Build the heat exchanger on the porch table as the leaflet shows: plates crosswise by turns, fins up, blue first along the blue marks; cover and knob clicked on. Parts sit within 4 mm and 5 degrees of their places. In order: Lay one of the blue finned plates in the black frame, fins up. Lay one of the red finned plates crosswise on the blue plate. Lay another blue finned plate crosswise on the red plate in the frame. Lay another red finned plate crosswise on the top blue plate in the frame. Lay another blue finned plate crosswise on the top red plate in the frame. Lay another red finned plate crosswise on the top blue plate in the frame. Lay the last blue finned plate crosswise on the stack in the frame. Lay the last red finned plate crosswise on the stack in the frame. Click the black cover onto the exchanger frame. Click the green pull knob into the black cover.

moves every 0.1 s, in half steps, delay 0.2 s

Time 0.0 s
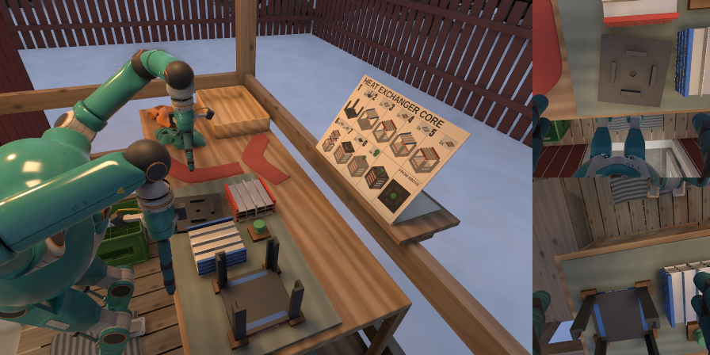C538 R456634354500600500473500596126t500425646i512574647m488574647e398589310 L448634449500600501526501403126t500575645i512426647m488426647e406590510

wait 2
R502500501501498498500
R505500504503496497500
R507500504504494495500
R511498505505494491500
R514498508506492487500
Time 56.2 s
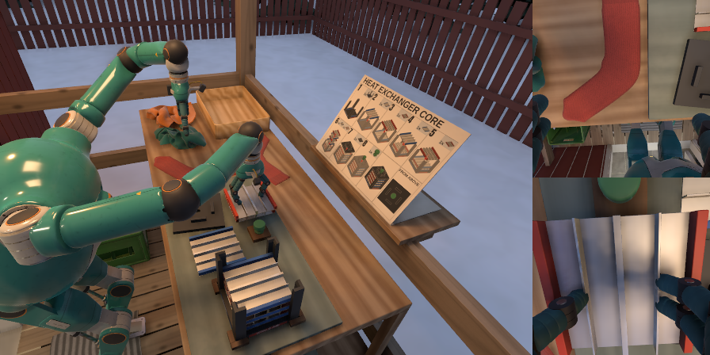C538 R495669441500600500407500463061t500461645i512539647m488540647e457618377 L435634498500600501526501403126t500575645i512426647m488426647e380598544

R508438409
R510440409
R510442411
R508448409
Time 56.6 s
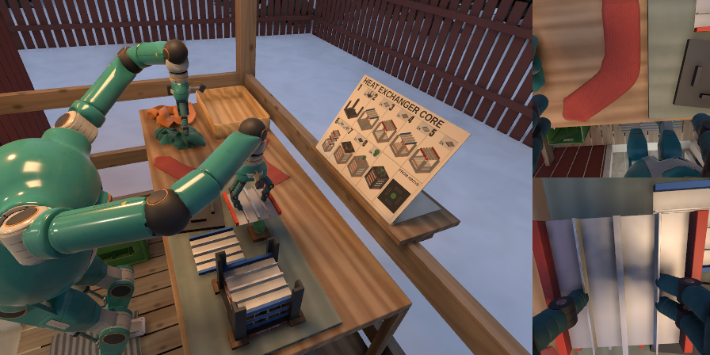C538 R496656422500600500407500463061t500461645i512539647m488540647e455612361 L434634498500600501526501403126t500575645i512426647m488426647e380598544

R508464409
R508480409
R510492409
R510496409
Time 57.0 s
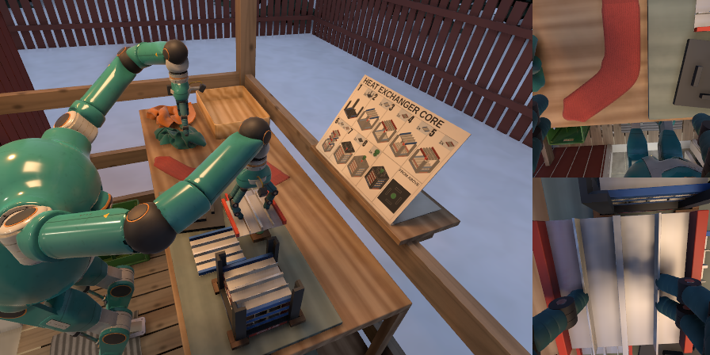C538 R498648399500600500407500463061t500461645i512539647m488540647e452610347 L434634498500600501526501403126t500575645i512426647m488426647e380598544

R508500409
R508500409e473502442
R508500409e474498448
R509498413
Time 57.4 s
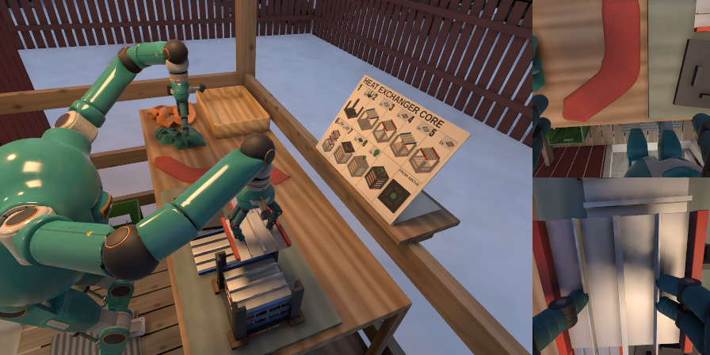C538 R500648382500600500407500463061t500461645i512539647m488540647e447611334 L435634498500600501526501403126t500575645i512426647m488426647e380598544

R508502425
R506502439
R503506461
R503508484
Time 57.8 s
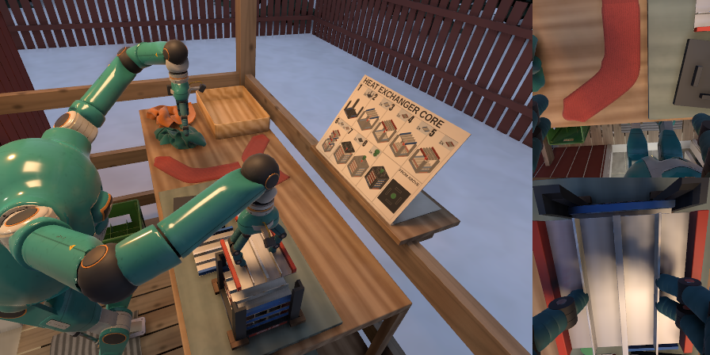C538 R502649366500600500407500463061t500461645i512539647m488540647e443612326 L435634498500600501526501403126t500575645i512426647m488426647e380598544

hold
R500500500
hold
hold
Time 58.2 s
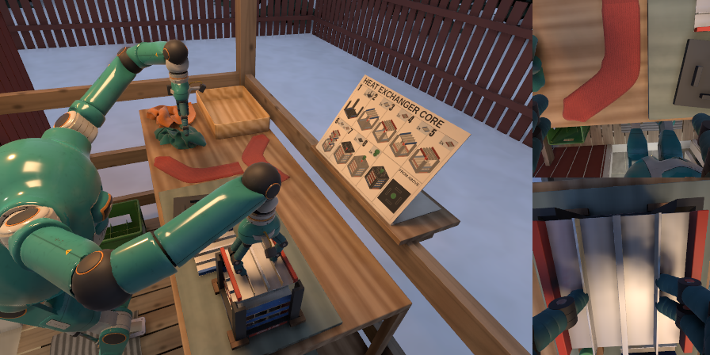C538 R502650364500600500407500463061t500461645i512539647m488540647e442612325 L435634498500600501526501403126t500575645i512426647m488426647e380598544

R502508501
R502516501
R502518501
R500516500
R500516500
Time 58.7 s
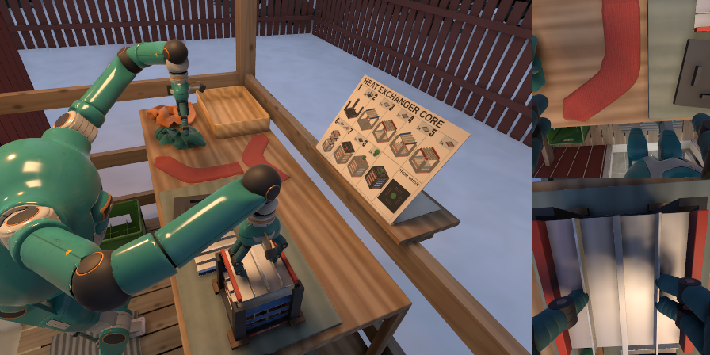C538 R502652364500600500407500463061t500461645i512539647m488540647e442613325 L435634498500600501526501403126t500575645i512426647m488426647e380598544

R500518500
R500530500
R500542500
R500538500
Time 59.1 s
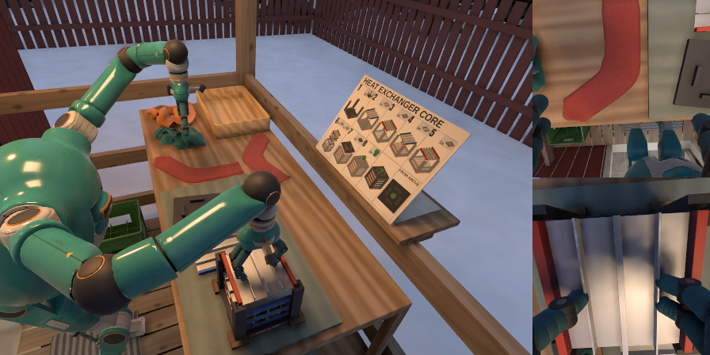C538 R502657364500600500407500463061t500461645i512539647m488540647e442615323 L434634498500600501526501403126t500575645i512426647m488426647e380598544

R500526500
R500516500
R498510499
R500506500
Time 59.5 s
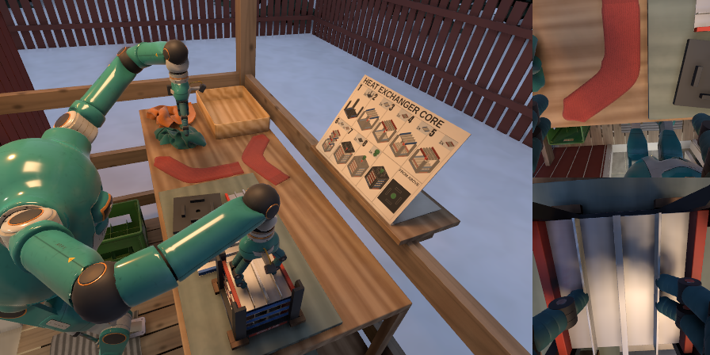C538 R502663364500600500407500463061t500461645i512539647m488540647e442617322 L435634498500600501526501403126t500575645i512426647m488426647e380598544

R500504500
hold
hold
R500498500t500528493i500478496m500477496
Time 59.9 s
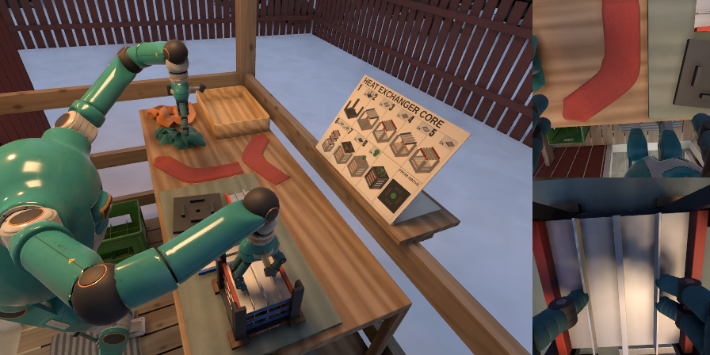C538 R502665364500600500407500463061t500461645i512539647m488540647e442618322 L434634498500600501526501403126t500575645i512426647m488426647e380598544

R500496500t500510498i500492499m500492499
R500488500501504498500t500499500i500501500m500501500
R500478500501510498500t500498500i500502500m500502500
R499462502500522500500t500497500i500503500m500503500
R496448505500534500500t500497500i500504500m500503500
R487442517500538500500t500492500i500507500m500507500
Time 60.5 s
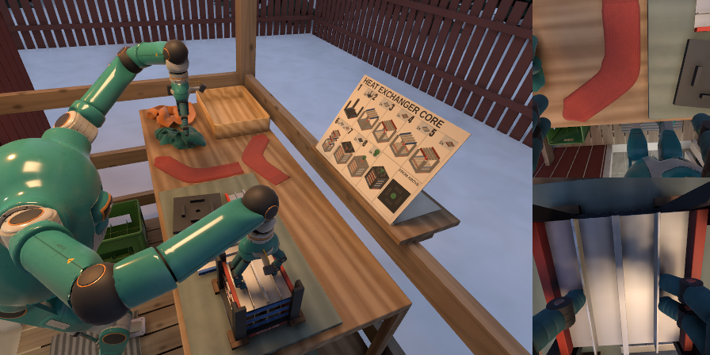C538 R502660364500600500404500471066t500458645i512542647m488542647e442616322 L434634498500600501526501403126t500575645i512426647m488426647e380598544

R477442527500538500500e497472512
R470448539500538500500
R464456546500540500500m500501500
R460474551499540502500
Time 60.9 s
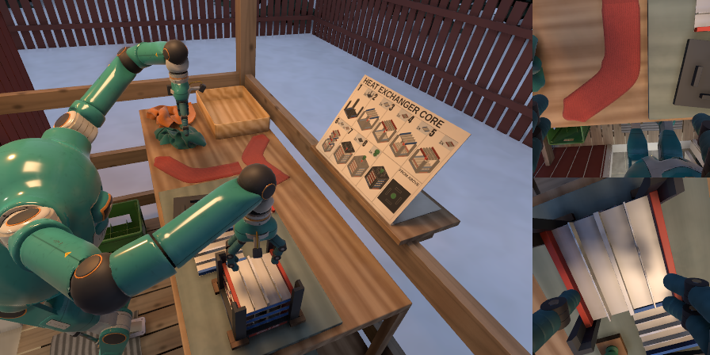C538 R498648369501600500400501499080t500451645i512548647m488548647e441611325 L434634498500600501526501403126t500575645i512426647m488426647e380598544

R460490551499538502500
R460508551500538500500
R462522549502540501500
R460538549502540501500
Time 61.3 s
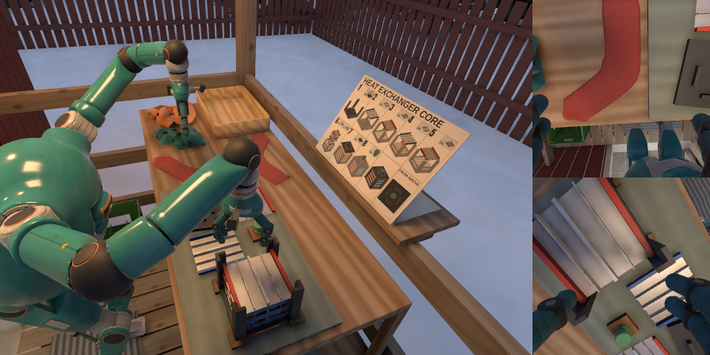C538 R490645379500600500403501524081t500451645i512548647m488548647e442609327 L434634498500600501526501403126t500575645i512426647m488426647e380598544

R460552549502538501500
R460560551500538500500
R462560549499538502500e509502513
R462560551501540502500
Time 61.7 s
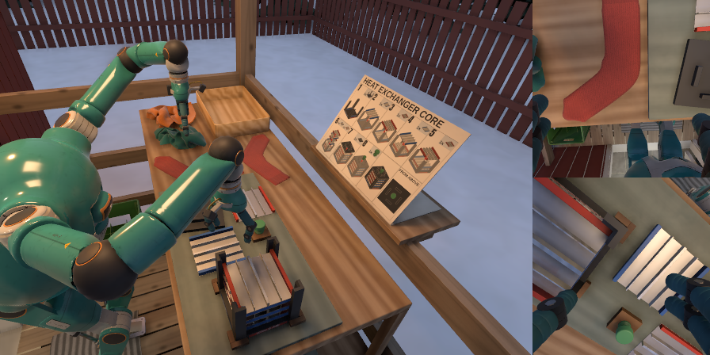C538 R482654389501600500414501551081t500451645i512548647m488548647e443610328 L434634498500600501526501403126t500575645i512426647m488426647e380598544

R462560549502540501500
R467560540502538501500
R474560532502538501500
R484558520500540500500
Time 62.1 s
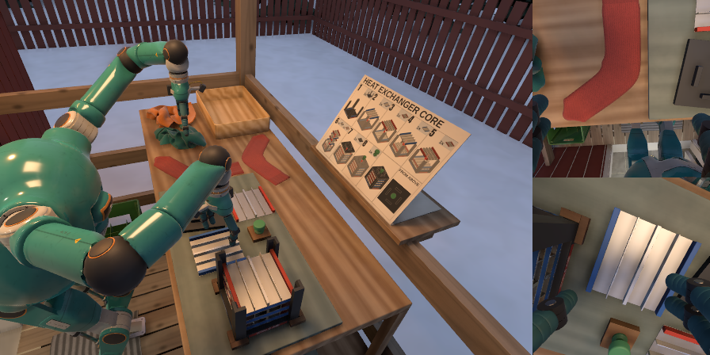C538 R474667400500600500432501573081t500451645i512548647m488548647e446612332 L434634498500600501526501403126t500575645i512426647m488426647e380598544

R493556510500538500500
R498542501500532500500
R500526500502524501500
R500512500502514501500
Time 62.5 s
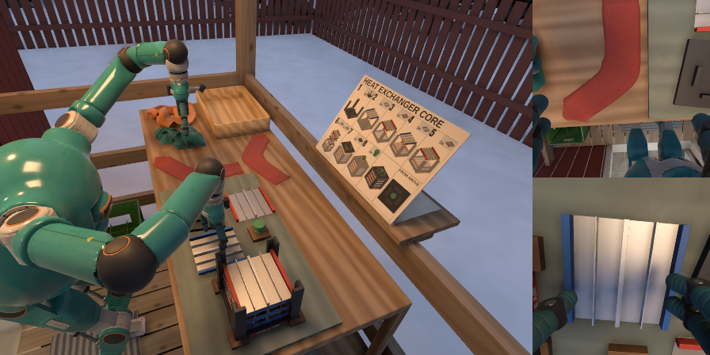C538 R471679404500600499455501589081t500451645i512548647m488548647e448615333 L434634498500600501526501403126t500575645i512426647m488426647e380598544

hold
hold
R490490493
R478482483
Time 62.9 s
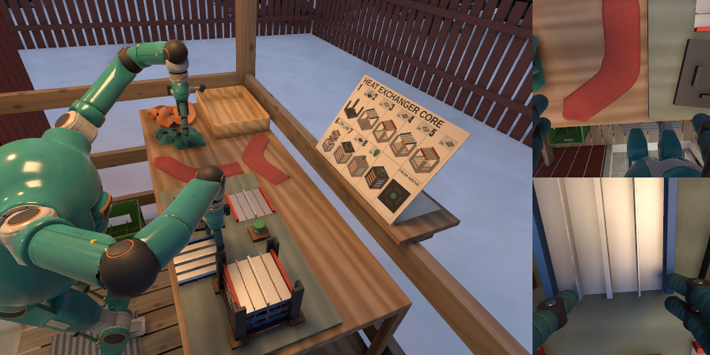C538 R471681404500600500463500593081t500451645i512548647m488548647e448616333 L434634498500600501526501403126t500575645i512426647m488426647e380598544

R460486472
R448498464
R455510468500498500500
R471516479
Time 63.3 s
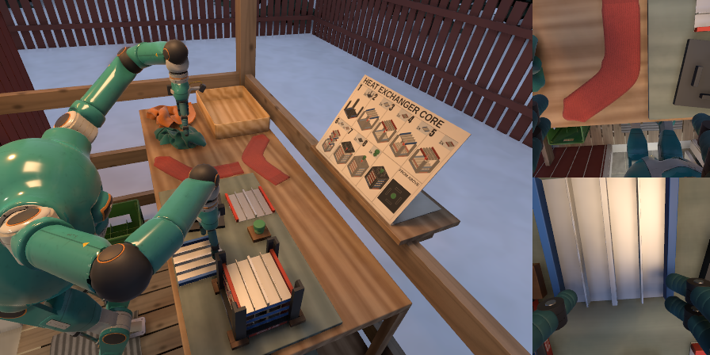C538 R463679398500600500463500593081t500451645i512548647m488548647e444615326 L434634498500600501526501403126t500575645i512426647m488426647e380598544

R486512492
hold
hold
hold
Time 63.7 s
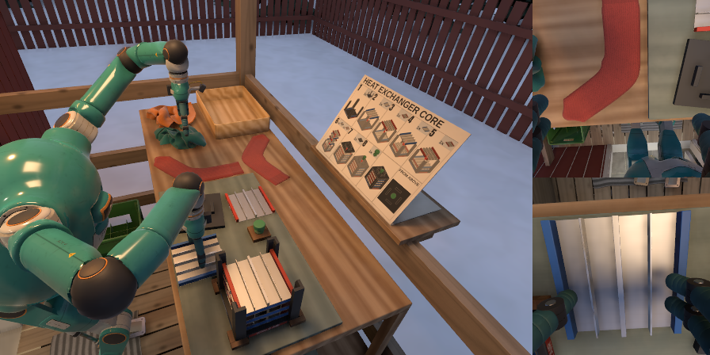C538 R459681395500600500463500593081t500451645i512548647m488548647e442615323 L434634498500600501526501403126t500575645i512426647m488426647e380598544

R499520498t500506501i500496500m500495500e501498504
R497536495498498499500
R499530498t500505500i500496500m500495500
R500514500i500496500m500495500
